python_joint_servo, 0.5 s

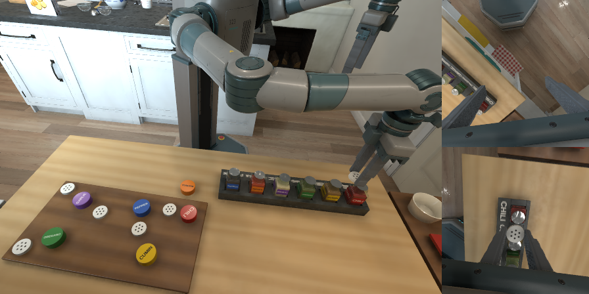R joints 90 29 -84 66 -92 95 5, 752 -236 137, 0 0 -100, 54 -84 0, 38. L joints 112 12 -89 86 -69 97 -105, 586 -16 318, 0 0 -100, 0 100 0, 128. Torso joints 611. Base. Camera 704 -799 593, -45 58 -68, 75 65 5
right.servo_j([1.571, 0.498, -1.466, 1.159, -1.612, 1.665, 0.090])
right.gripper.move(0.038)
left.servo_j([1.956, 0.211, -1.552, 1.494, -1.204, 1.696, -1.833])
left.gripper.move(0.128)
torso.move(0.611)
base.move(0.000, 0.000, 0.000)

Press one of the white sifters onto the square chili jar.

right.servo_j([1.569, 0.481, -1.467, 1.128, -1.618, 1.657, 0.076])
right.gripper.move(0.000)
left.servo_j([1.955, 0.211, -1.552, 1.493, -1.204, 1.696, -1.834])
